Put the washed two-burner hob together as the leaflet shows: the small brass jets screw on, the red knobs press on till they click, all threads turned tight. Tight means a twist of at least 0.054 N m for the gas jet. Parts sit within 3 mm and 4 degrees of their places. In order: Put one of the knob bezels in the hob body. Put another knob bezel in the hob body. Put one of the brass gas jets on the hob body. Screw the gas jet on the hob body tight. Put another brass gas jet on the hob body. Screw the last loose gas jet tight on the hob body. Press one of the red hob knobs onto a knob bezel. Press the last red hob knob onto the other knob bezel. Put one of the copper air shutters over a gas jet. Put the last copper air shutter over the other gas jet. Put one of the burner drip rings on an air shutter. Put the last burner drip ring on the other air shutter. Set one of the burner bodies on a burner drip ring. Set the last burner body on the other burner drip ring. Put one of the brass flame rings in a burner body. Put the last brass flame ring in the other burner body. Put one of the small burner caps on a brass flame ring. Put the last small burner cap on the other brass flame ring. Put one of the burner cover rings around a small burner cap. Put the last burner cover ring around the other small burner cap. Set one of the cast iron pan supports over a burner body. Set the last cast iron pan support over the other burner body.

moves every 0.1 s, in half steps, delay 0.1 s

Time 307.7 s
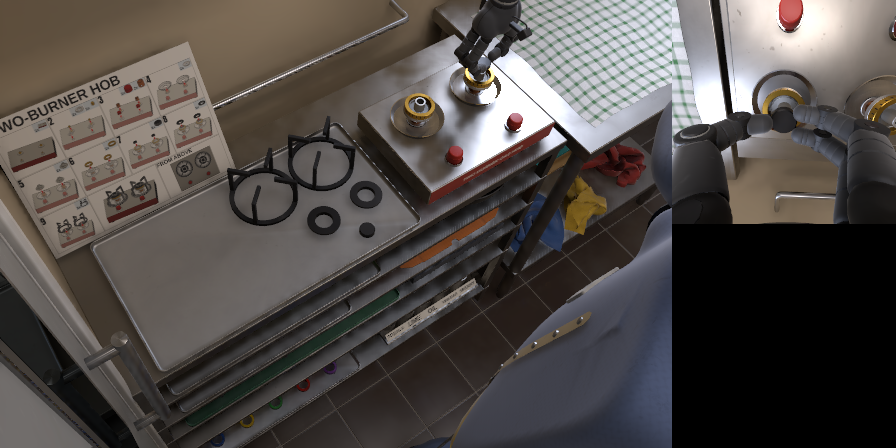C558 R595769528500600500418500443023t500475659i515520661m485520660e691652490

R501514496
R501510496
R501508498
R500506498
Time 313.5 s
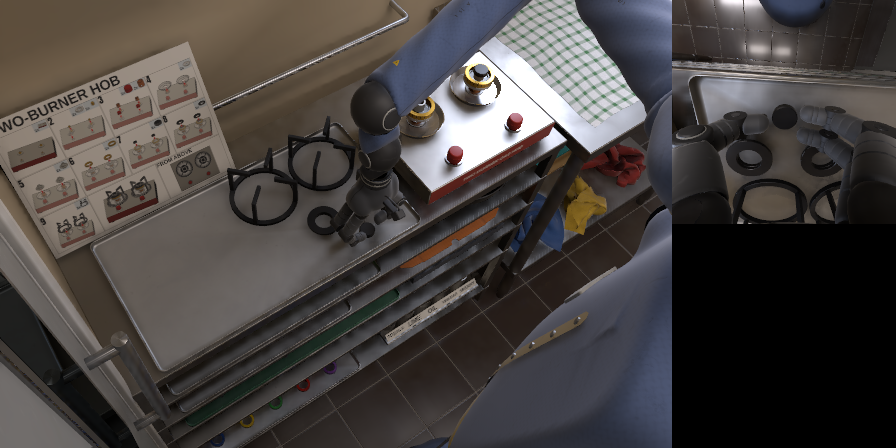C558 R529802439500600500418500443035t500471658i515528660m485527661e603667500

R499506496e505504503
hold
hold
hold
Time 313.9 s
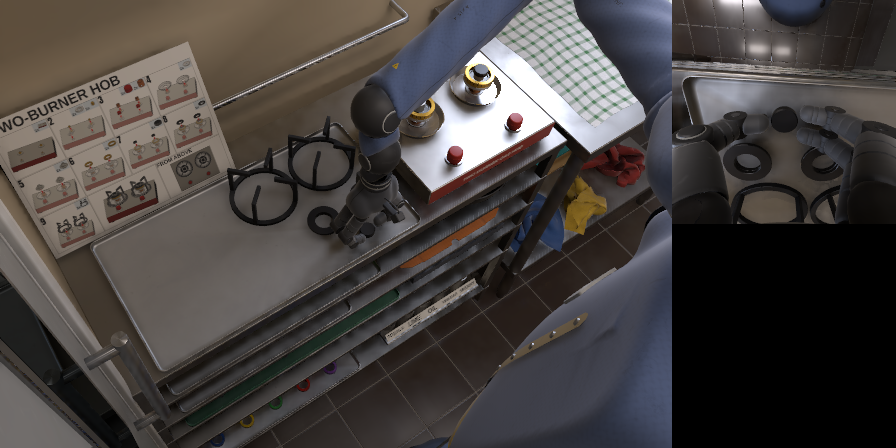C558 R529804438500600500418500443035t500471658i515528660m485527661e602668499

Rt500506500i500495499m500494499
hold
Ri500495500
Rt500503500i500495500m500495500
Rt500497500i500495500m500500501
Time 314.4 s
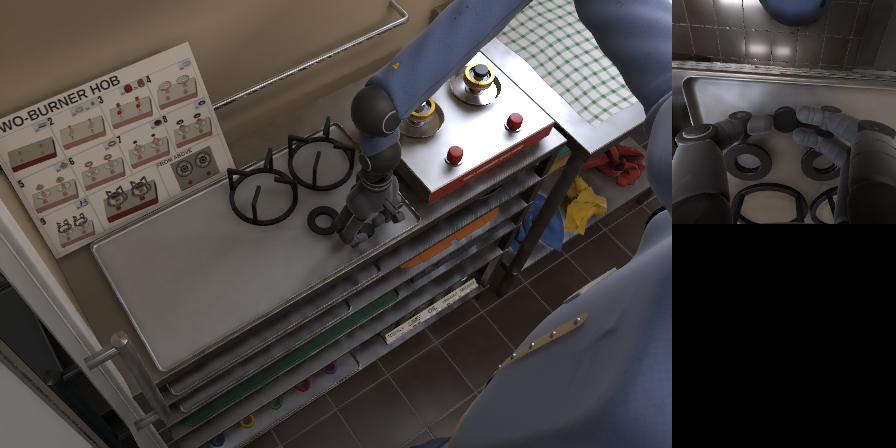C558 R529804438500600500418500443024t500476659i515523660m485522660e602668499

Rt500499499i500499499m500499499
Rt500501498i500499498m500498498
Ri500500499
R500496498t500502500m500498500
R499490496t500502500i500499500
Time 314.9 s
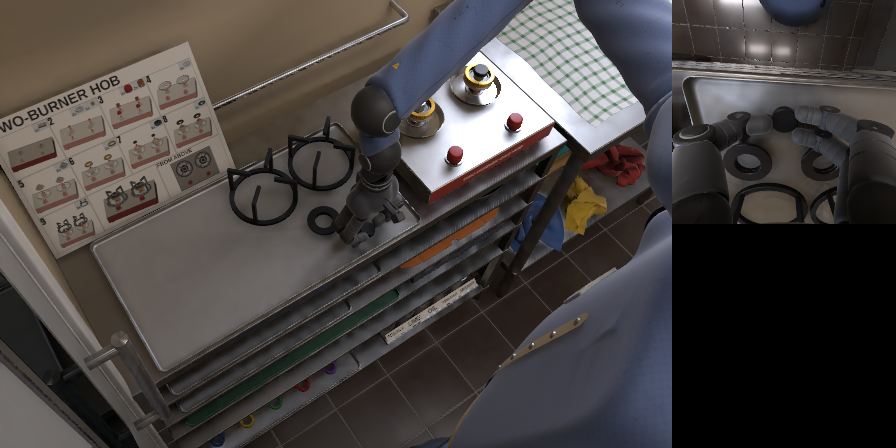C558 R529804439500600500418500443024t500475657i515522659m485521659e602668499

R499482496t500503500i500498500
R499474496m500498499
R500470498t500503499i500497499m500497499
R500470498
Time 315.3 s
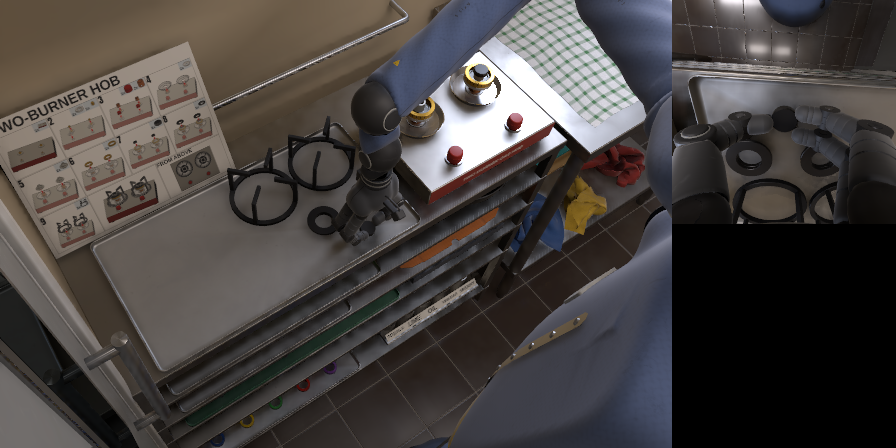C558 R529801438500600500418500443023t500476658i515522660m485521660e603666500

R501476498t500503499
hold
hold
hold
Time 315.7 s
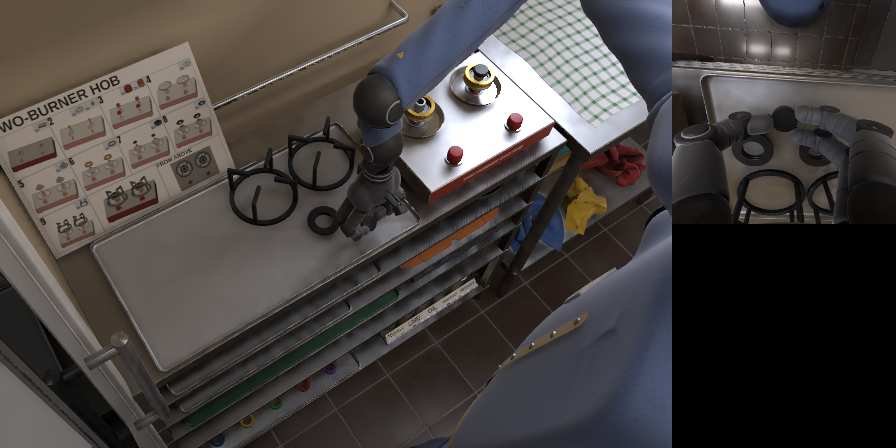C558 R530797438500600500418500443023t500476659i515522660m485521660e604664500

hold
R500488498
R500474500
R504454509e524468505
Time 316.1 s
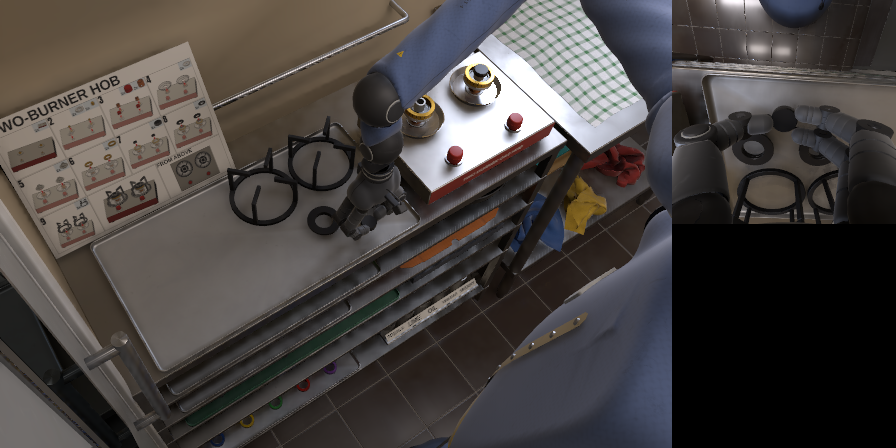C558 R529796439500600500418500443023t500475659i515522660m485521660e604663500

R511438520e536456506
R520428540e566452511
R527426559e580454510
R535434576e590458507
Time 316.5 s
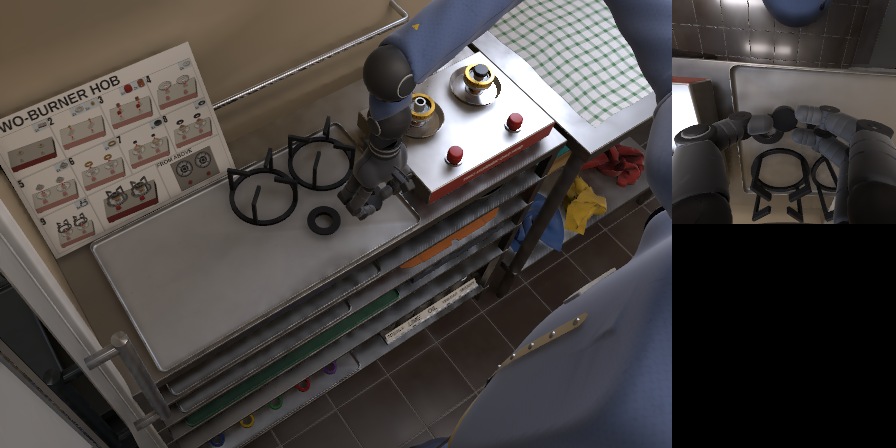C558 R532783445500600500418500443023t500475659i515522660m485520660e611655501

R536442582t500504498i500496499m500496498e592466505
R537452588i500497499e593476502
R538458590i500496499e588480499
R538464592t500505498
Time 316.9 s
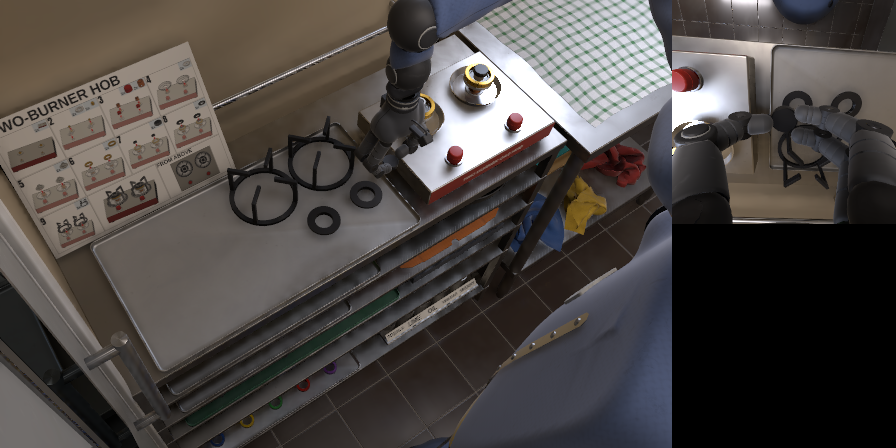C558 R540772463500600500418499443023t500475659i515522660m485520660e630647502

R543470593
R543474595i500496498
R543478593t500504498e566496492
R541484593t500505498e558496492
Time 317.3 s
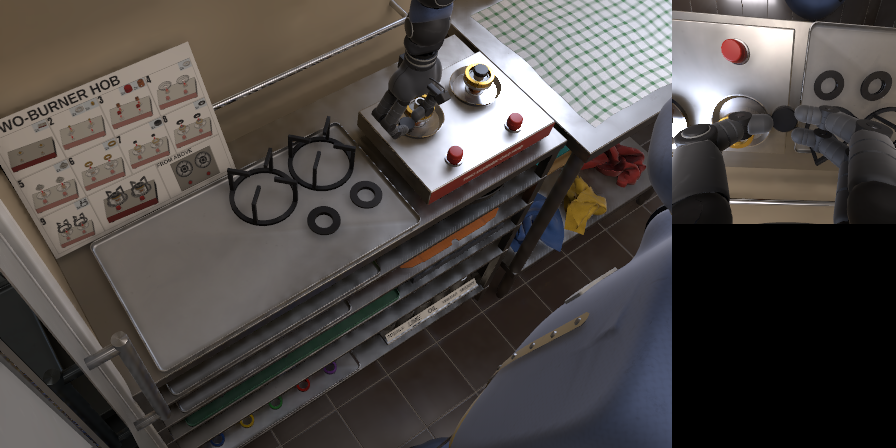C558 R549766483500600499418499443023t500475659i515522660m485520660e648645501

R538488592t500504498e554502493
R535498576t500505497e540508495
R526506558t500504498e524508496
R513512530t500505497
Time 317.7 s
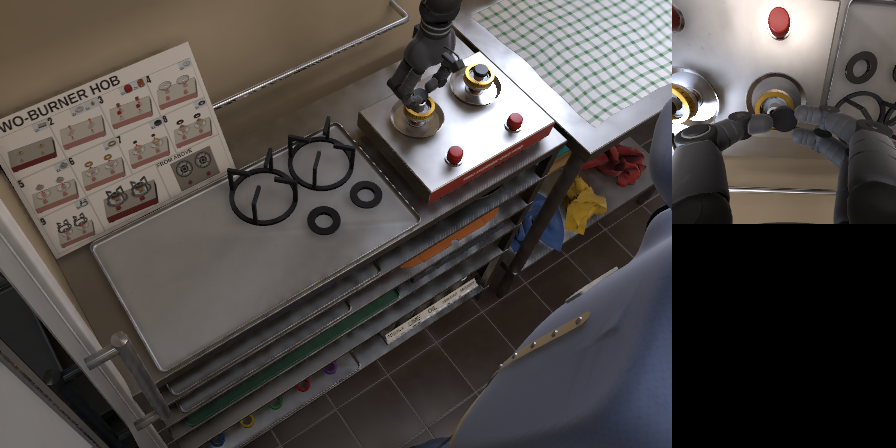C558 R557765501500600499418499443023t500475659i515522660m485520660e659645499

R504514507t500504498
Ri500497499m500497499
hold
hold
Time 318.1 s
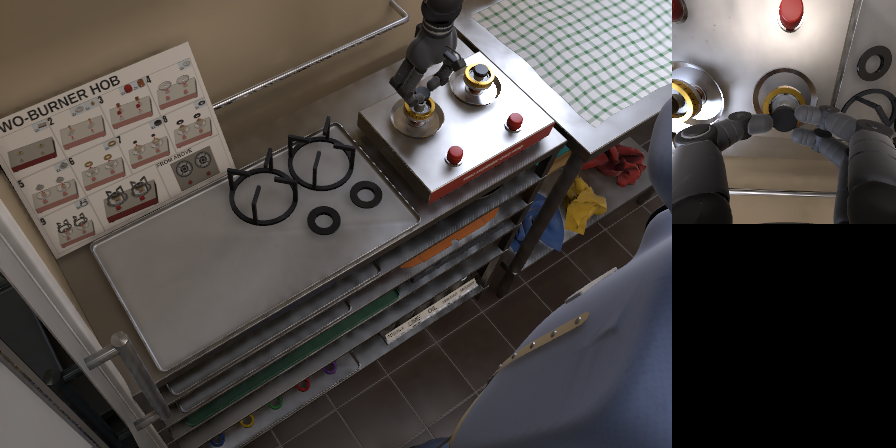C558 R558768504500600499418500443023t500475659i515522660m485520660e660646499

hold
R500504498
R499512496
R499516496
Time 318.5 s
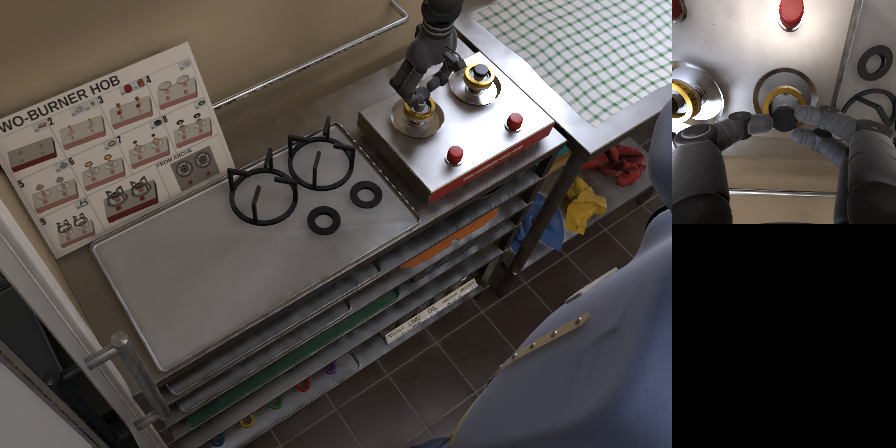C558 R558769504500600500418500443023t500475659i515522660m485520660e660646499

R501516496
R501514496
R501512496
R500508498
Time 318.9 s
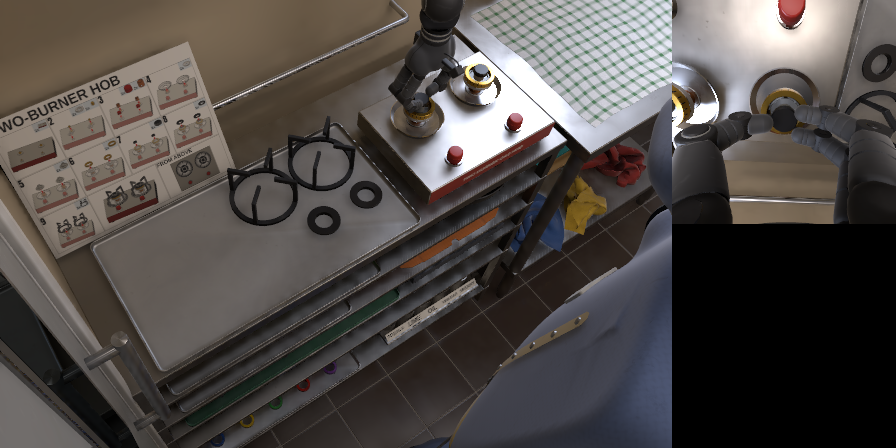C558 R558772504500600500418500443023t500475659i515522660m485520660e659648500

R500506498
hold
hold
Ri500496498m500496498
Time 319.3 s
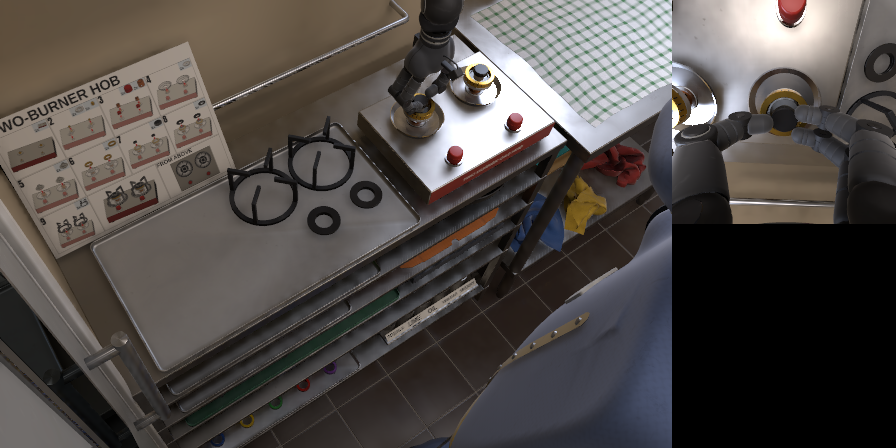C558 R558774504500600500418500443023t500476659i515522660m485520660e659649500

hold
Rt500503499i500497499m500497499
R501498496t500501500i500499500m500499500
Rt500499500i500501500m500501500
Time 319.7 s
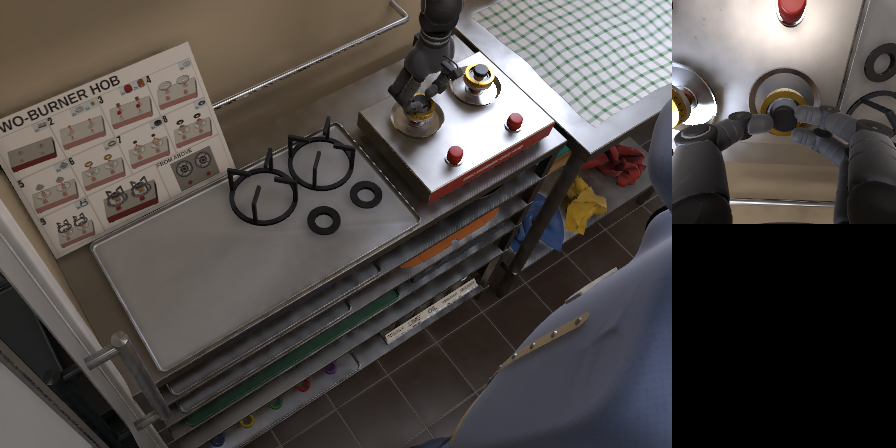C558 R558774504500600500418500443023t500476659i515522660m485520660e659649500

Rt500498500i500502500m500503500
Rt500496500i500504500m500504500
Rt500495500i500505500m500505500
Rt500497500m500505500
